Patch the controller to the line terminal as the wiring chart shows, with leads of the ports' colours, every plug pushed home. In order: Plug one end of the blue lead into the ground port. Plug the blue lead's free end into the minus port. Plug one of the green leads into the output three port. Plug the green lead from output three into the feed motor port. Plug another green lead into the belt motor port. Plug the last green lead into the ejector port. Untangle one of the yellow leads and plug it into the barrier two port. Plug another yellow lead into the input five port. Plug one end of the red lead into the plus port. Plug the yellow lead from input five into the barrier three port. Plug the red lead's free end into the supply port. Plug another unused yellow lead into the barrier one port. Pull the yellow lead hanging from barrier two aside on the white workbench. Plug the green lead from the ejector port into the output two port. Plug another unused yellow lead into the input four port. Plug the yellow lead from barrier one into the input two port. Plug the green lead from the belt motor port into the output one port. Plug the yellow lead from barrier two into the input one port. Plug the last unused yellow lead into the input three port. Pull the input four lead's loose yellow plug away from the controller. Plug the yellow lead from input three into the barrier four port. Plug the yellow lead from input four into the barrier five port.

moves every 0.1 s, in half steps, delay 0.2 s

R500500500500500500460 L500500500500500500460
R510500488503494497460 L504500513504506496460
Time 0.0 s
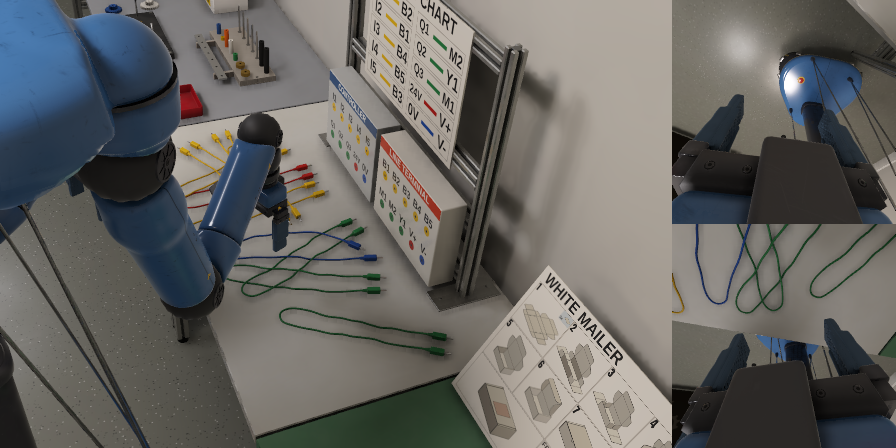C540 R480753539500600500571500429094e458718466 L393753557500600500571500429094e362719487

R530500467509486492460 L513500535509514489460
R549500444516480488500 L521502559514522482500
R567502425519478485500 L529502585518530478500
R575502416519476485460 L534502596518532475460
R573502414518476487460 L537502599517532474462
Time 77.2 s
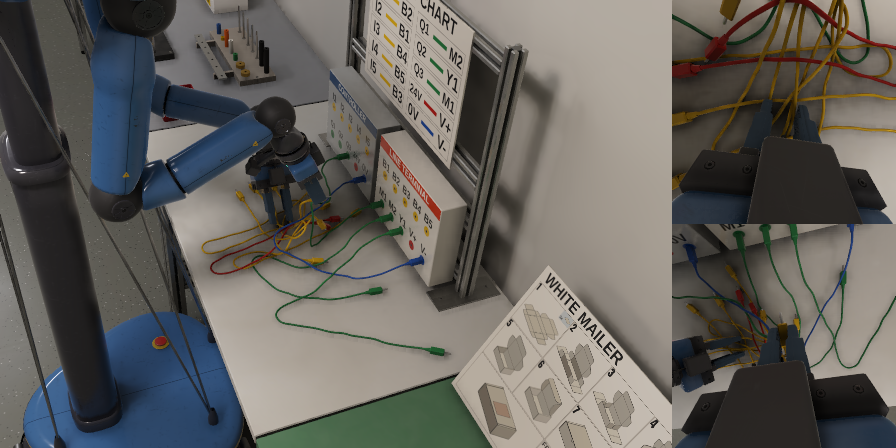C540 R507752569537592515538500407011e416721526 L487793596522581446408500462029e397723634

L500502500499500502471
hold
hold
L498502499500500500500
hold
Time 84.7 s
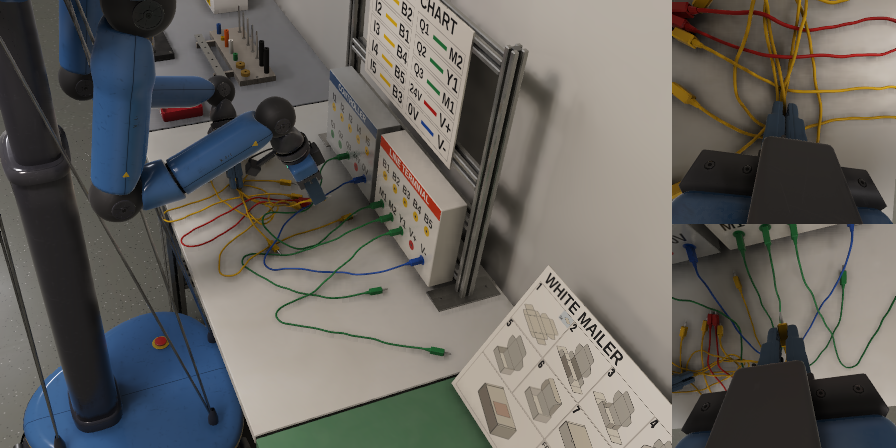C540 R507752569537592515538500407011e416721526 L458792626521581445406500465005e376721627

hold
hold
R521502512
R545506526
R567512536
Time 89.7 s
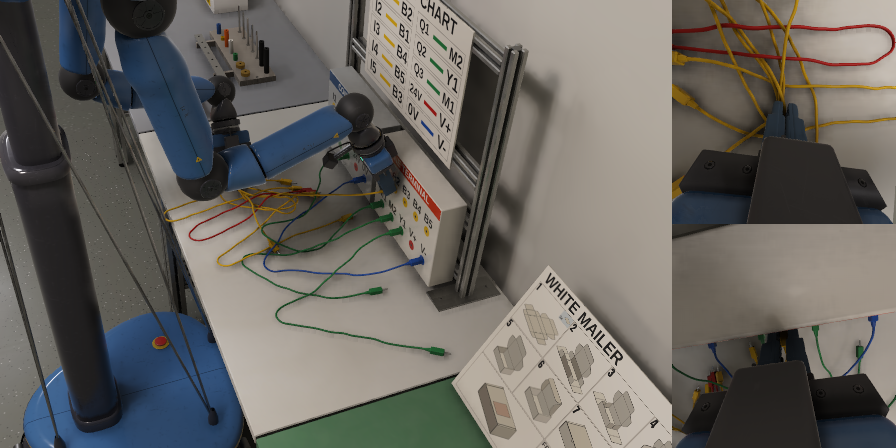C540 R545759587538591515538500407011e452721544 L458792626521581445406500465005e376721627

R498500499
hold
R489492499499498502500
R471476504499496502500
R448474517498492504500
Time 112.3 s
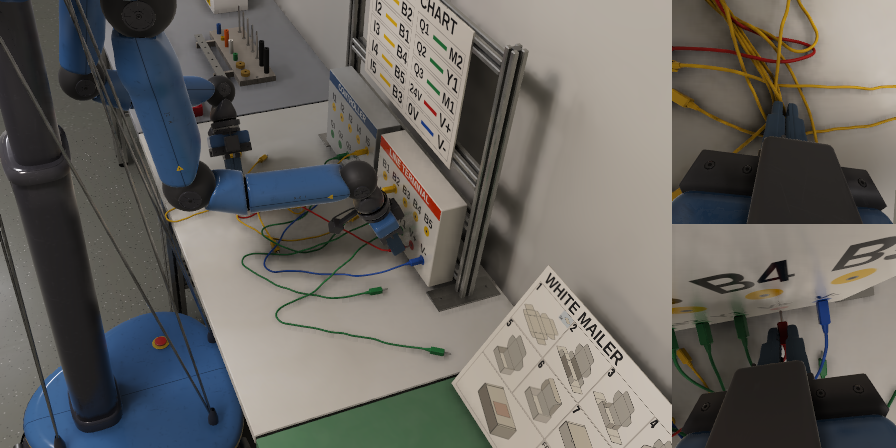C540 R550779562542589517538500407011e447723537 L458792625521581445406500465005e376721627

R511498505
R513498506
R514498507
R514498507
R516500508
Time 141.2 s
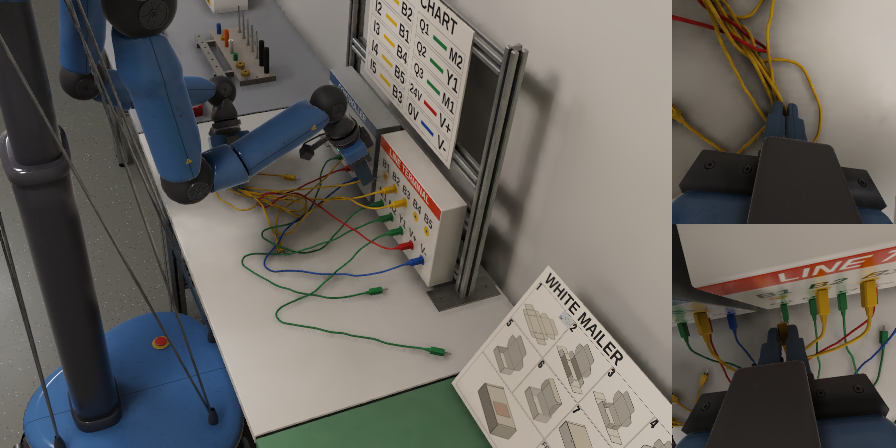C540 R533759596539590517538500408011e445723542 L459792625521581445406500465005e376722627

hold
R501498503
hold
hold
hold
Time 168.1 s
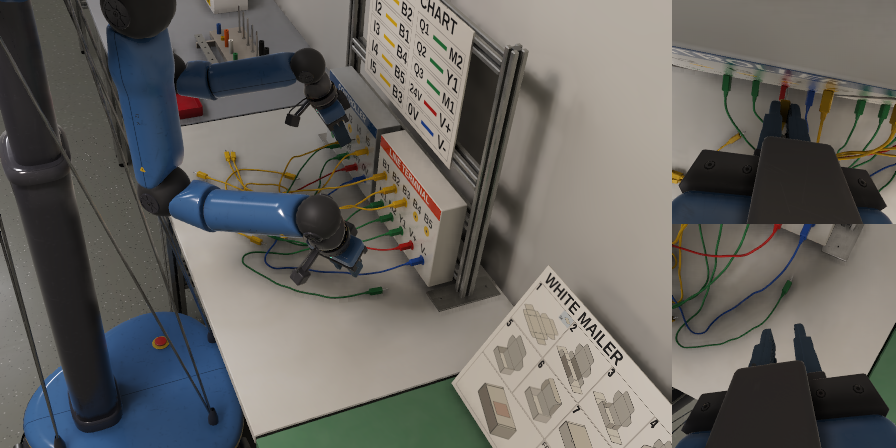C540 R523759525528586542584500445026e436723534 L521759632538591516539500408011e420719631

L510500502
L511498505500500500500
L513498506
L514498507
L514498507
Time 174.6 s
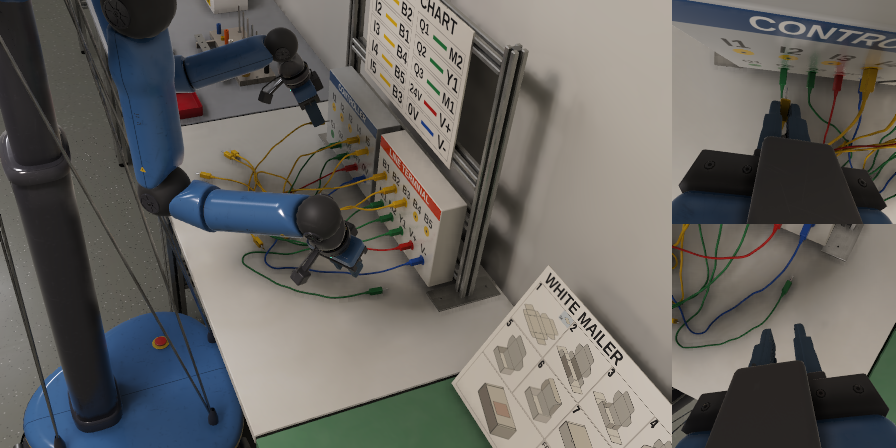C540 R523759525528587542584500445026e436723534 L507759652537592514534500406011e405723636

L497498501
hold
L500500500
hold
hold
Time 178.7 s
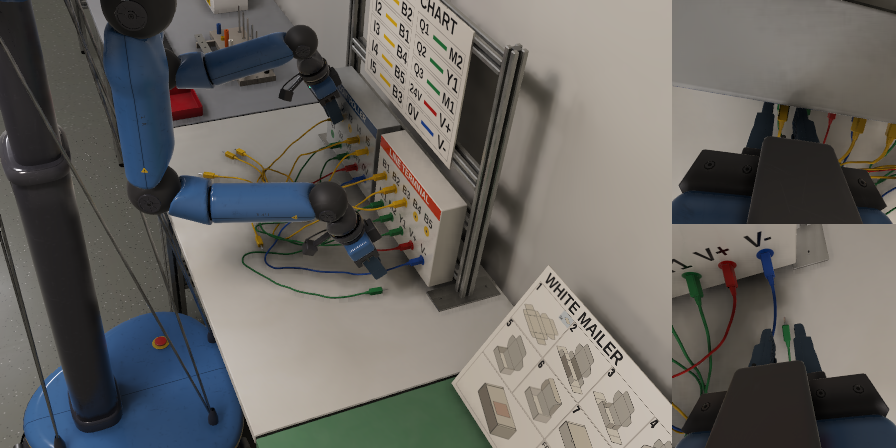C540 R539779544548586515529500404026e431723535 L516758656537592516538500408026e416720637

L402478536501534494500
L392492547501536494500
L394504552501536494500
L398512554501536494500
L397516555501534494500
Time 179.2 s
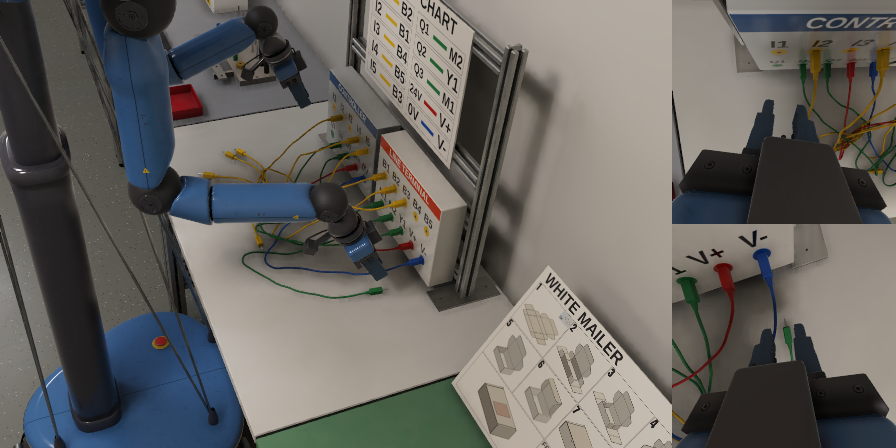C540 R539780545548587514527500404026e432723535 L494752663544590506514500401026e396723635

L397522555501532494500
L401524555500528496500
L419520546501518498500
L444516535
L471510520
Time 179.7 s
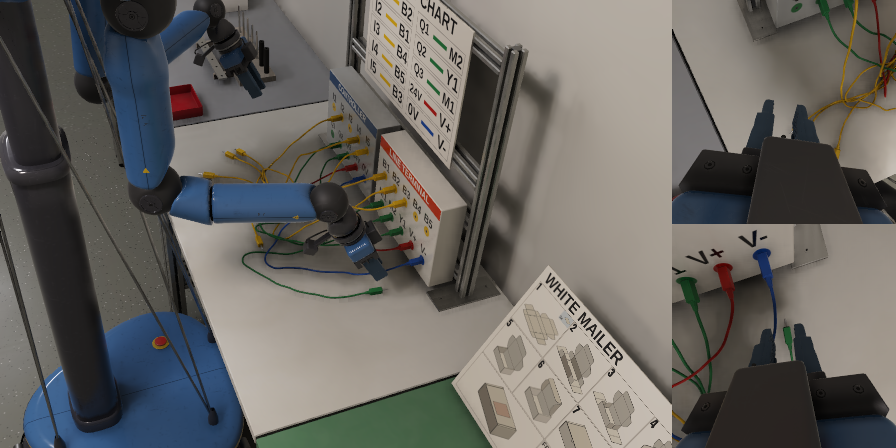C540 R540780545548587514527500404026e432723535 L465756679549586491482500402026e385723625

L490504507
hold
hold
R500512500504500486494
R500524500507500470500
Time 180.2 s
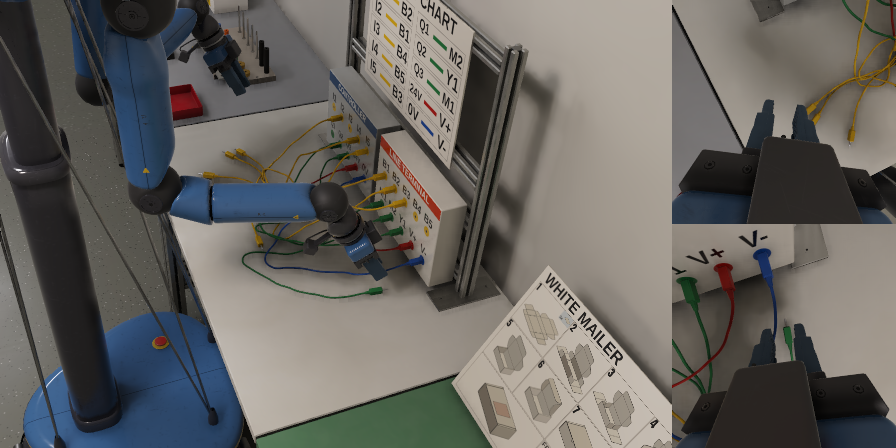C540 R540780545548587514527500404026e432723535 L458759683549586490480500402026e386722623

R497534501509500467500
R496538498508500468500
R497538496505500480500
R499534497
R500524500
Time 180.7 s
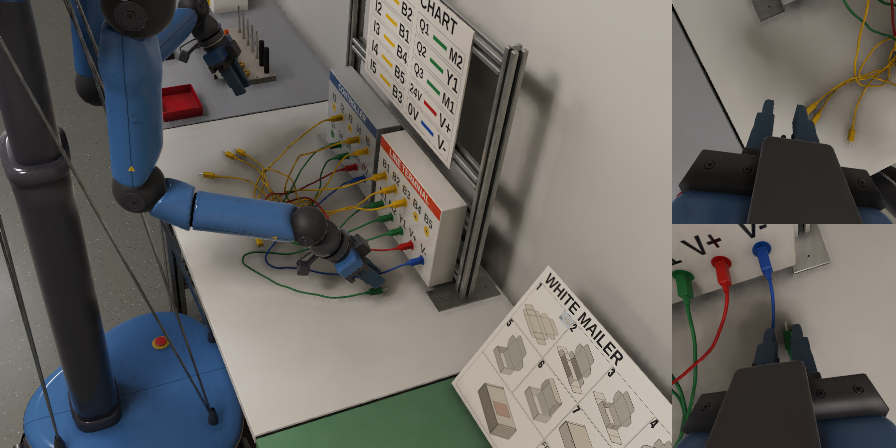C540 R539787545566573519528500404020e424723535 L457759683549587490480500402026e386722623

R500516500
hold
hold
R498498499500500500480
hold
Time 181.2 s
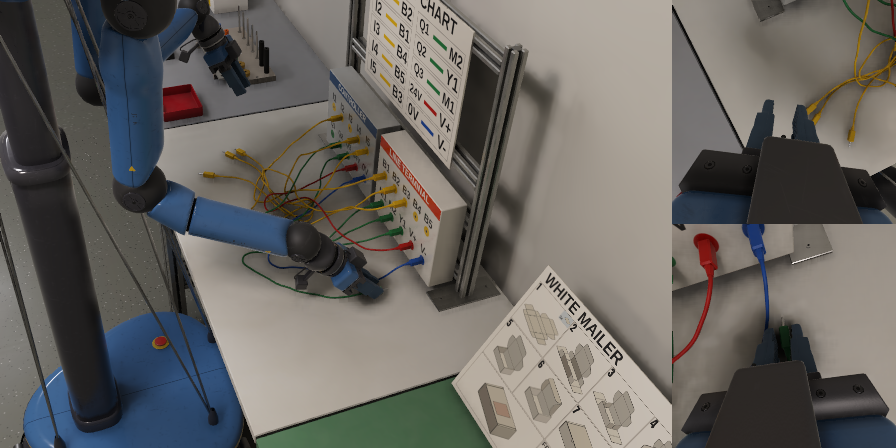C540 R539793545568571519528500404020e425723535 L458759683549587490480500402026e386722623

hold
hold
hold
hold
R498472504
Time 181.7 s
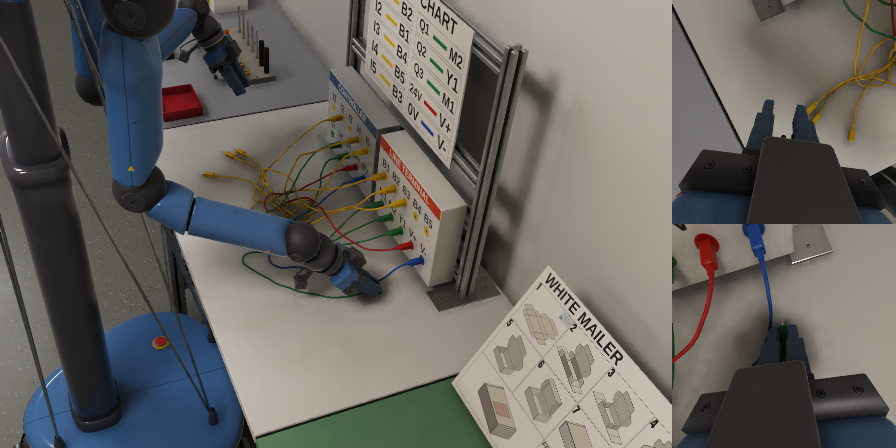C540 R539793545568571519528500404011e424723535 L457759683549587490480500402026e386722623

R496440509
R484416524
R475402539
R465404556501498498500
R457414573501496498500
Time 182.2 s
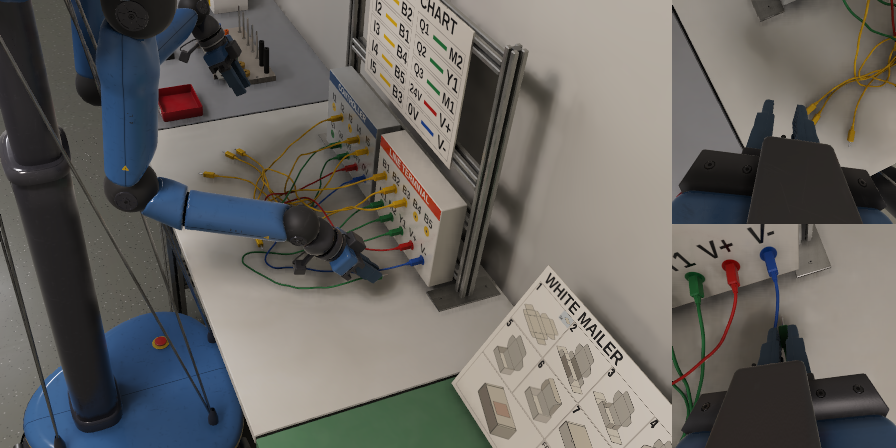C540 R538781547568571519528500404011e419722535 L458759683549587490480500402026e386722623

R451430585
R450442593502496501500
R447452599
R445462602502496501500
R444472606500494500500
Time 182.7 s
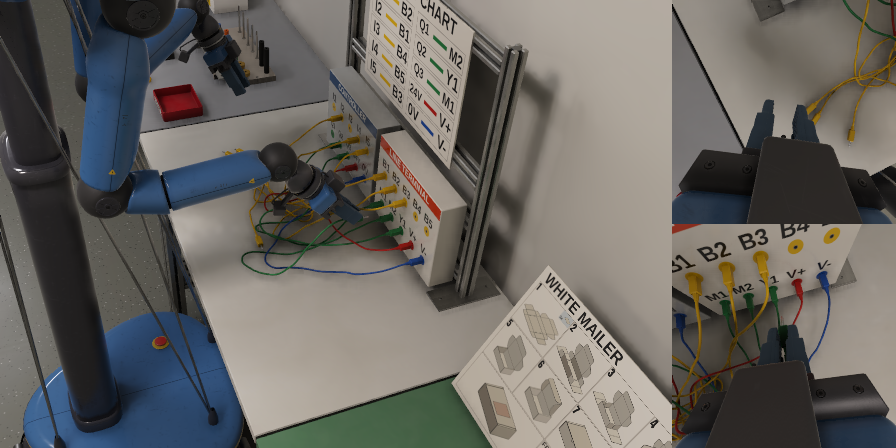C540 R525759567568570520529499404011e411720526 L457759683549587490480500402026e386722623

R446480610 L500500500
R447488612502496501500
R449494613502496501500
R451500614502496501500
R453506615499496502500
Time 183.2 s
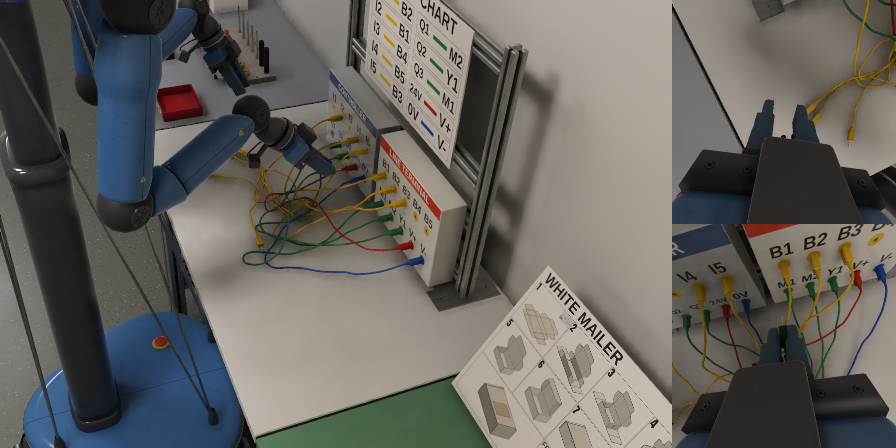C540 R511751596568570522532499405011e423721520 L457759683549587490480500402026e386722623

R456514617499496502500
R461520616502494501500
R468528615
R475536614500496500500
R488546611500496500500
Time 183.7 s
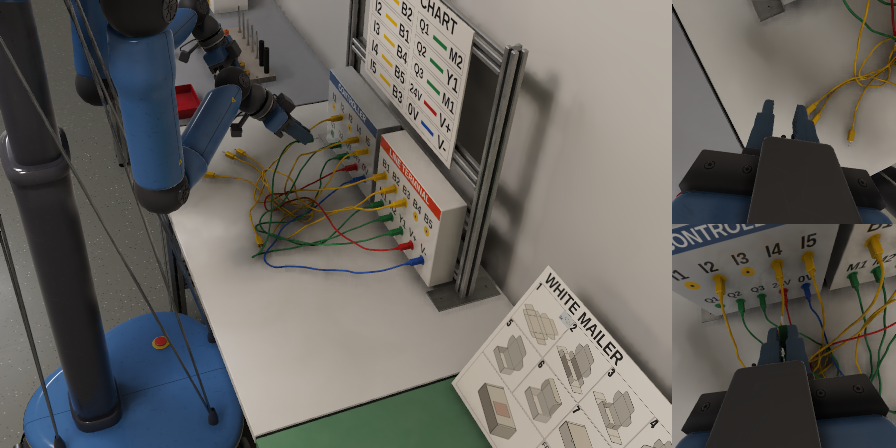C540 R498753628568569525535500406011e435723538 L458759683549587490480500402026e385722623

R502558605
R523568592501496503500
R536574579
R539564554
R535548530
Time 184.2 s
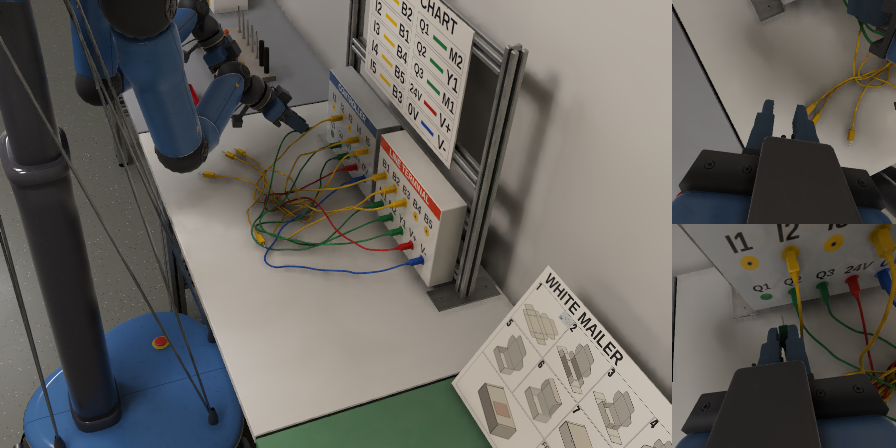C540 R497768657567569526537500407011e441718564 L457759683549587490480500402026e385722623

R522524510
R508506502
hold
hold
hold
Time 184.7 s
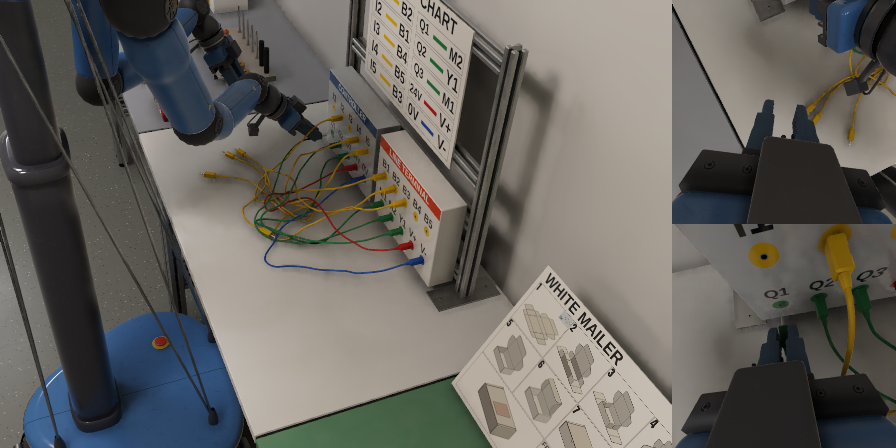C540 R505778666566570527538500407011e445713576 L458759683549587490480500402026e386722623

R504500502
R510498502
R512498503
R510498502
R509498504
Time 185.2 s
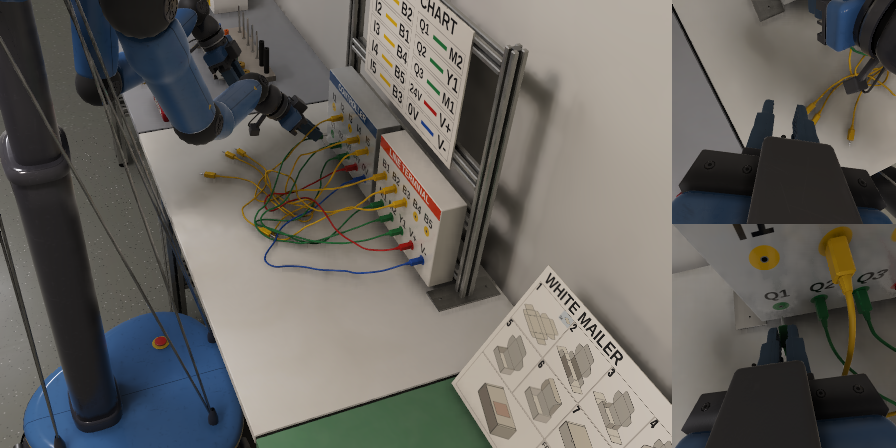C540 R506778666566570527538500407011e446713576 L458759683549587490480500402026e386722623

R511500505
R512500503
R509498504
R509498504
R511500505
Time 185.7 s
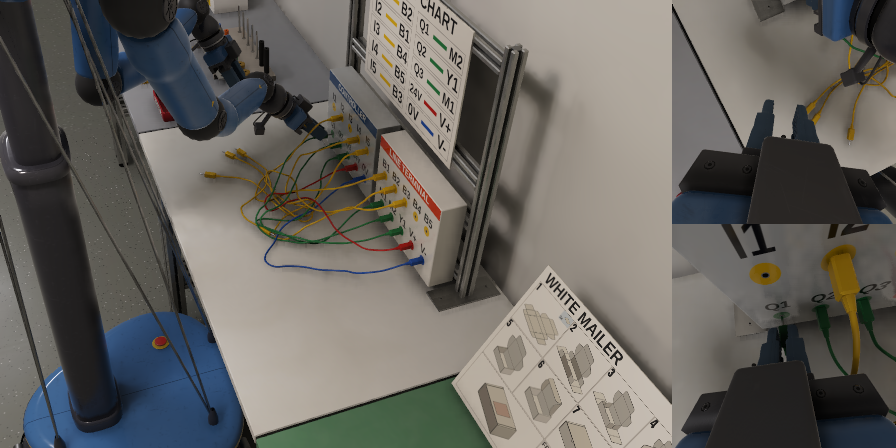C540 R509778667566570527538500407011e447711578 L457759683549587490480500402026e386722623

R513500506
R514500507
R514500507
R516500508
R520500509
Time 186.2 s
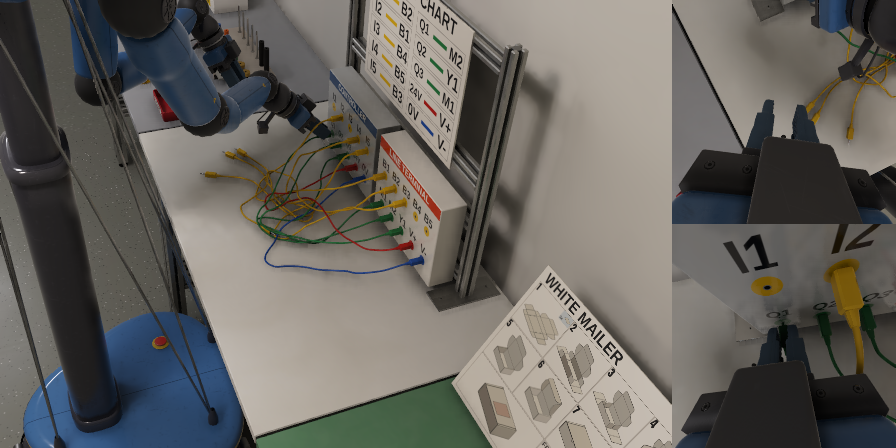C540 R510778668566570527538500407011e449710580 L457758683549587490480500402026e385722623

R520500509
R518500508
hold
hold
hold
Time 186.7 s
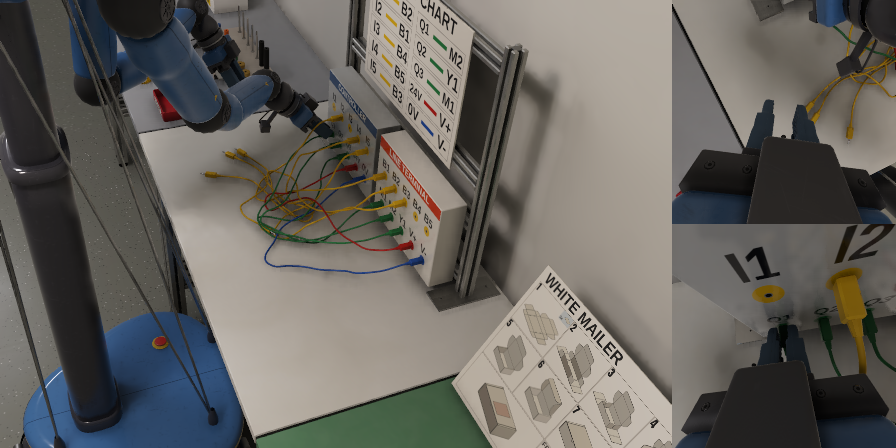C540 R512778668566571526537500407011e450709582 L457758683549586490480501402026e385722623

R509500504
R502500501501500498515
R500500500500500500506
hold
hold
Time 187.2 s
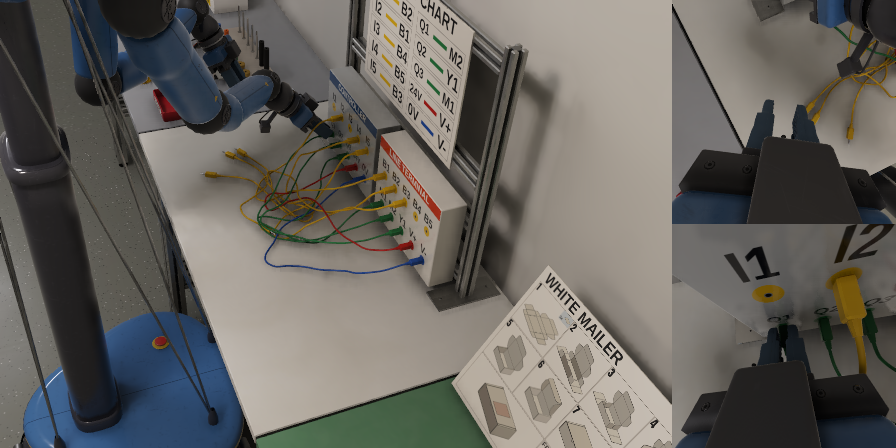C540 R512778668566571526537500407011e449709581 L457759683549587490480500402026e386722623

hold
hold
hold
R496500498
R495498497500500500483
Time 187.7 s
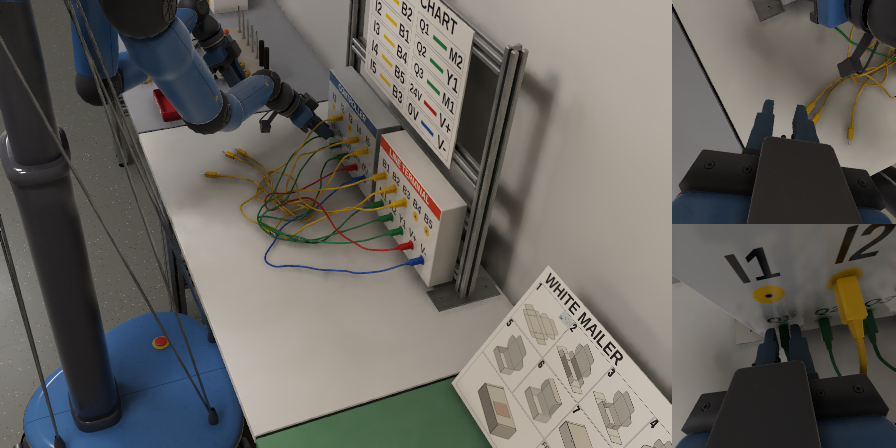C540 R512778668566571526537500407017e450709581 L458759683549587490480500402026e386722623

R495498497
hold
hold
hold
hold
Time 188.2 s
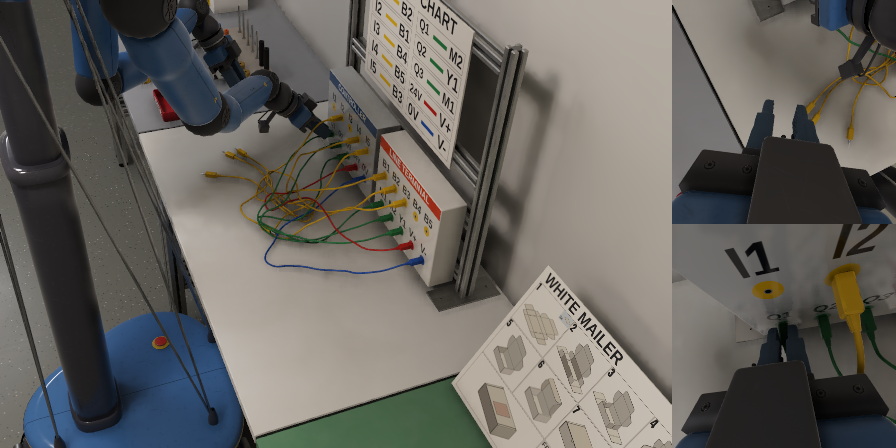C540 R511778668566571527538500407011e449710580 L458759683549587490480500402026e386722623

R502500501
R505500503
R511500505
R515500505
R519500507
R524500509
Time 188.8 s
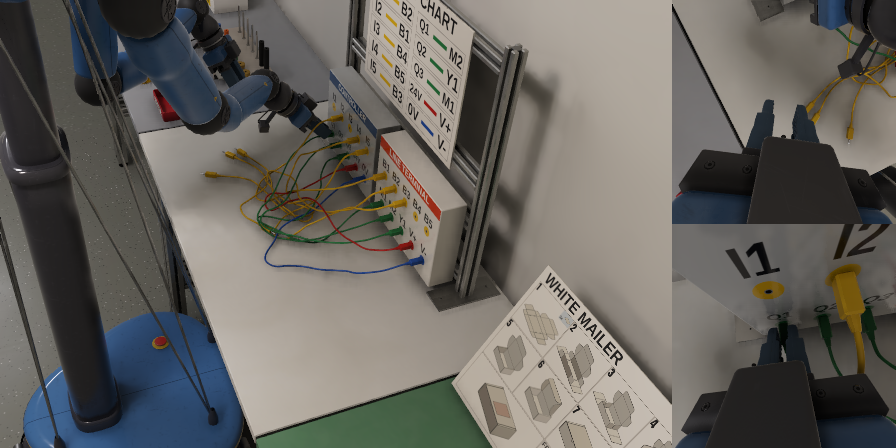C540 R511778668565571526537500407011e449709581 L457758683549586490480500402026e385722623

R526500510
R505504503500500500500
R505502503502500496500
hold
hold
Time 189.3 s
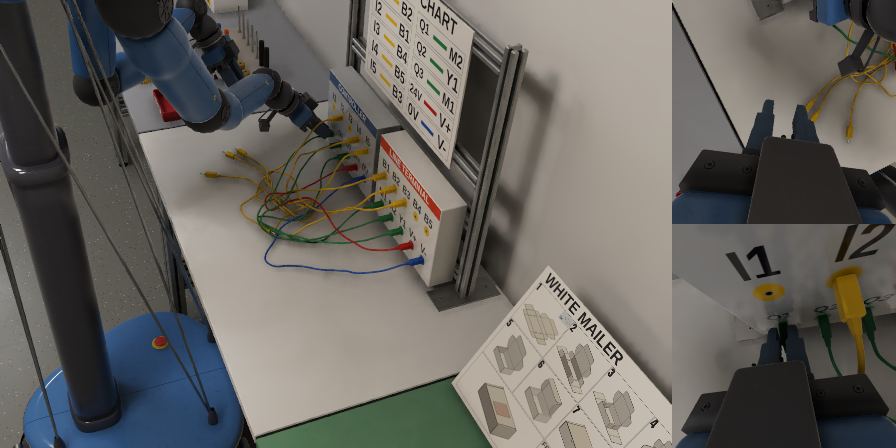C540 R511778668564572526538499407011e450709582 L457758683549586490480501402026e385722623

hold
hold
R505500503503502499500
R504500502
hold
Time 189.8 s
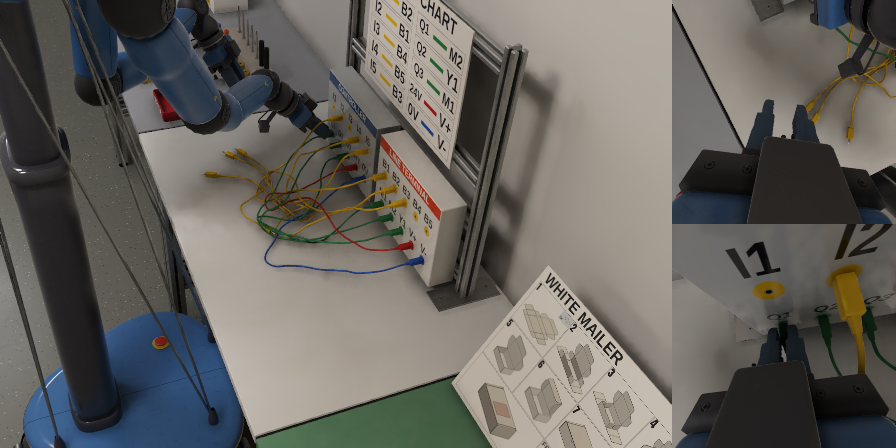C540 R511778668565571526538499407011e449709581 L457758683549586490480500402026e386722623

hold
R500500500500500500500
hold
hold
hold
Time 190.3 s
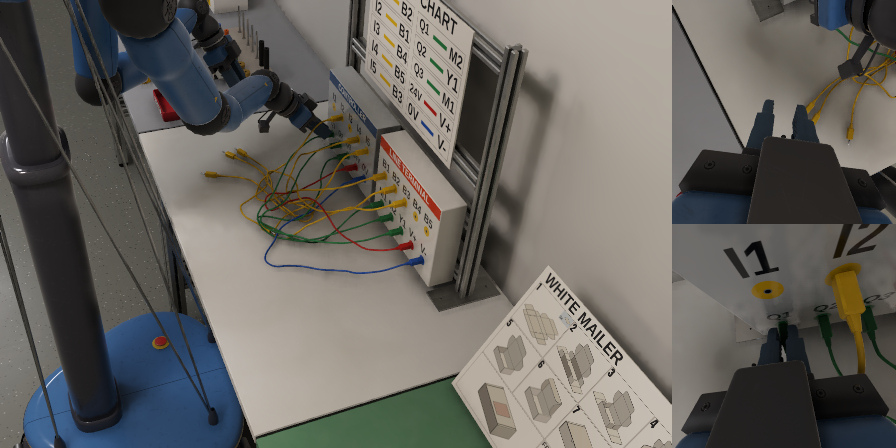C540 R511778668565571526537500407011e449710581 L457759683549587490480500402026e386722623

R500500500500500500515
hold
hold
hold
R498498499
R489488495
